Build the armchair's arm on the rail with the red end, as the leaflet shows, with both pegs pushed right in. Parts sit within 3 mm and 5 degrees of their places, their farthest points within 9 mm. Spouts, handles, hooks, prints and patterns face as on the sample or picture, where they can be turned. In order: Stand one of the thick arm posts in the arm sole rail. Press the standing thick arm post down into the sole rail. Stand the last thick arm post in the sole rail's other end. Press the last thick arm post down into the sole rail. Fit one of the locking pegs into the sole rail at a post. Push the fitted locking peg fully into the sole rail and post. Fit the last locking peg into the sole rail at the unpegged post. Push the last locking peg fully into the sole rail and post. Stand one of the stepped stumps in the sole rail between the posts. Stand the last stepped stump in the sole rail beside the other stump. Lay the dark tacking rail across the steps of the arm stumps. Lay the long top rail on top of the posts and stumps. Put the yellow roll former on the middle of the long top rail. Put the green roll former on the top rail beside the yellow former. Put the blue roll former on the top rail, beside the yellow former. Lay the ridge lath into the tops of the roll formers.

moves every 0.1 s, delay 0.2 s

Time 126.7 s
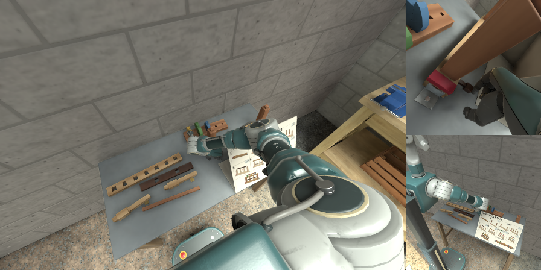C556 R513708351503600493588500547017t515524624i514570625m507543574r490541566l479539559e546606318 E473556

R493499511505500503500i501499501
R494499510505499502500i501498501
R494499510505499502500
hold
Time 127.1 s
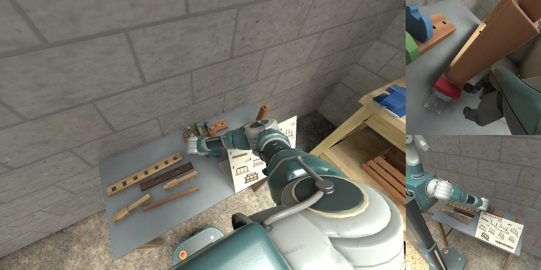C556 R510708356499600501588500547017t515524624i514570626m507544574r490541566l479539559e545606318 E473556

R496498506
Ri502498499
hold
R496498505
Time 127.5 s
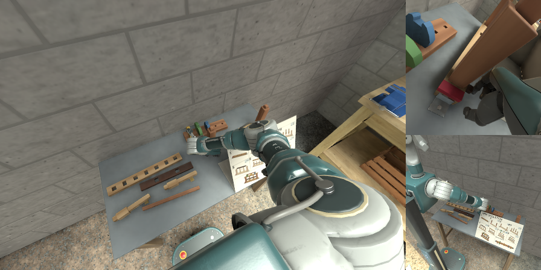C556 R510708357498600503589500547017t515524624i514569626m507544574r490541566l479539559e545606319 E473556

R499498499498499497500
R502497494495499493500
R504492489493499491500i502499500
R505484487492499492500e499492506
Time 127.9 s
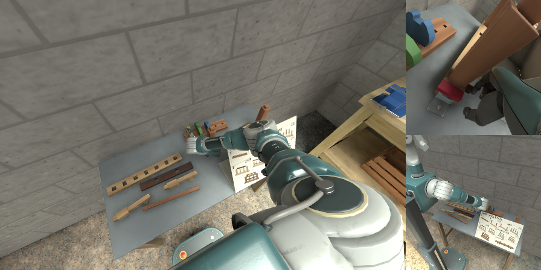C556 R511708355503600500588497547017t515524624i516569625m507544574r490541566l479539559e544606318 E473556

R505475490492500495500i499501500
R503469495493500498500
R501465498493500499500
R500461499492501499500
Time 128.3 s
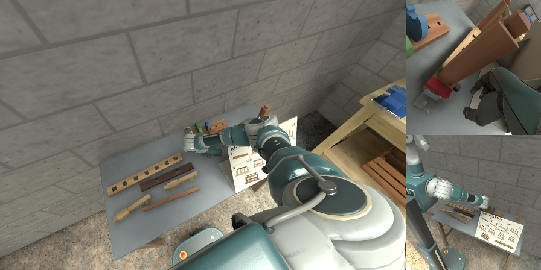C556 R513696351511599488588496548017t515524624i516569625m507544574r490541566l479539559e547602321 E473556

R500457499492501499500e514478511
R500453498493500500500e515476511
R500451498e516477508
R499450500e514478507
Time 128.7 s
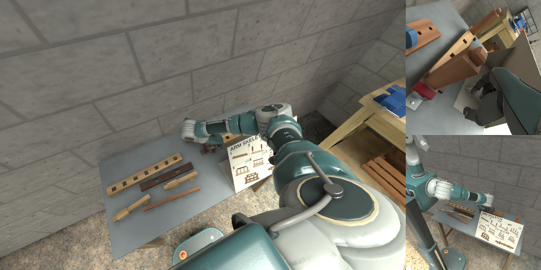C556 R514677351512597478588500547017t515524624i515569625m507544574r490541566l479539559e553592325 E473556

R496453506
R492459513
R490470517499500499500
R490481516e489487508
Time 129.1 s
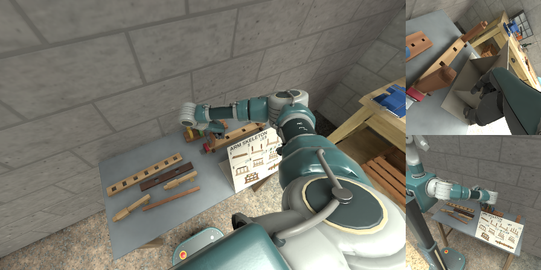C556 R511658355512597477588500547017t515524624i515569625m507544574r490541566l479539559e557584328 E473556

R494491509e491490506
hold
hold
hold
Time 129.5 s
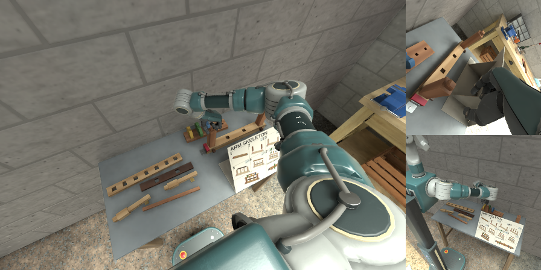C556 R509655358513596476588500547017t515524624i515569625m507544574r490541566l479539559e554580330 E473556

R495503507
R490508515
R488510518
R491511516
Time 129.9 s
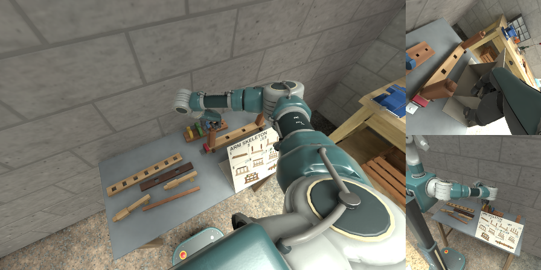C556 R507656362512596477588500547017t515524624i515569625m507544574r490541566l479539559e550581331 E473556

R496512508
R500512501
R501507498
hold
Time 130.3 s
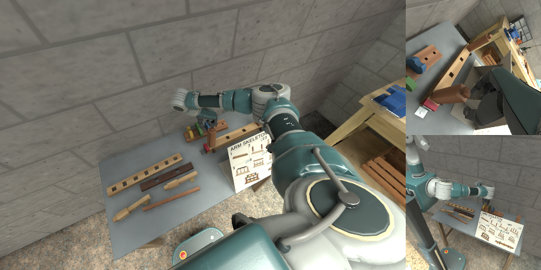C556 R505662367513596477588500547017t515524624i515568625m507544574r490541566l479539559e545583330 E473556

hold
Ri500501501
R499501497
R499492497
R500481498
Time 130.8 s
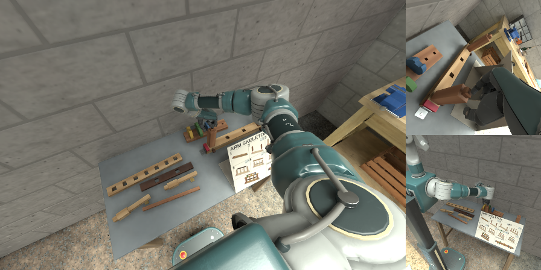C556 R505662367513596477588499547017t515524624i515569625m507544574r490541566l479539559e545584331 E473556

R500471498
R500469497e507484504
R500479498
hold
